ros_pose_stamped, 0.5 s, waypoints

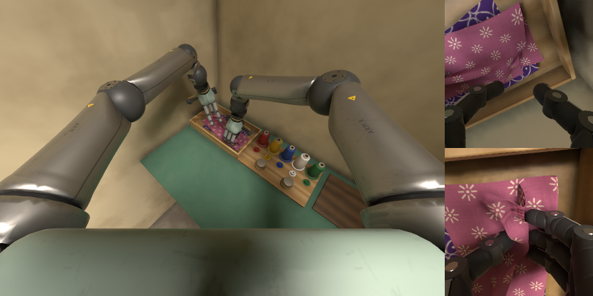R 603 -57 832, -5 5 -100, -74 66 7, 14, tips 0 -15 144, 23 16 146, 0 17 146, -23 16 146. L 750 60 915, 27 -17 -95, 93 30 21, 30, tips 0 24 145, 23 -103 129, 0 -23 147, -23 -103 129. Base. Head 0 56. Camera 125 0 1460, 56 0 -83, 0 -100 0
right_pose: {position: {x: 0.6027, y: -0.0572, z: 0.8320}, orientation: {x: 0.408, y: -0.912, z: -0.035, w: 0.013}}
right_gripper: {position: 0.0142}
right_thumb: {thumb_x: 0.0000, thumb_y: -0.0147, thumb_z: 0.1439}
right_index: {index_x: 0.0230, index_y: 0.0160, index_z: 0.1464}
right_middle: {middle_x: 0.0000, middle_y: 0.0172, middle_z: 0.1462}
right_ring: {ring_x: -0.0230, ring_y: 0.0164, ring_z: 0.1461}
left_pose: {position: {x: 0.7504, y: 0.0596, z: 0.9152}, orientation: {x: 0.592, y: 0.790, z: 0.011, w: 0.160}}
left_gripper: {position: 0.0297}
left_thumb: {thumb_x: 0.0000, thumb_y: 0.0244, thumb_z: 0.1451}
left_index: {index_x: 0.0230, index_y: -0.1029, index_z: 0.1290}
left_middle: {middle_x: 0.0000, middle_y: -0.0230, middle_z: 0.1471}
left_ring: {ring_x: -0.0230, ring_y: -0.1030, ring_z: 0.1289}
base: {forward: 0.0000, left: 0.0000, turn_left: 0.000}
head: {pan: 0.001, tilt: 0.977}

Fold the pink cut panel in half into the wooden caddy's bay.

right_pose: {position: {x: 0.6069, y: -0.0610, z: 0.8316}, orientation: {x: 0.412, y: -0.911, z: -0.030, w: 0.008}}
right_gripper: {position: 0.0287}
right_thumb: {thumb_x: 0.0000, thumb_y: -0.0250, thumb_z: 0.1452}
right_index: {index_x: 0.0230, index_y: 0.0208, index_z: 0.1466}
right_middle: {middle_x: 0.0000, middle_y: 0.0211, middle_z: 0.1465}
right_ring: {ring_x: -0.0230, ring_y: 0.0208, ring_z: 0.1463}
left_pose: {position: {x: 0.7506, y: 0.0595, z: 0.9151}, orientation: {x: 0.592, y: 0.790, z: 0.011, w: 0.160}}
left_gripper: {position: 0.0300}
left_thumb: {thumb_x: 0.0000, thumb_y: 0.0246, thumb_z: 0.1450}
left_index: {index_x: 0.0230, index_y: -0.1029, index_z: 0.1292}
left_middle: {middle_x: 0.0000, middle_y: -0.0231, middle_z: 0.1470}
left_ring: {ring_x: -0.0230, ring_y: -0.1030, ring_z: 0.1290}
base: {forward: 0.0000, left: 0.0001, turn_left: 0.000}
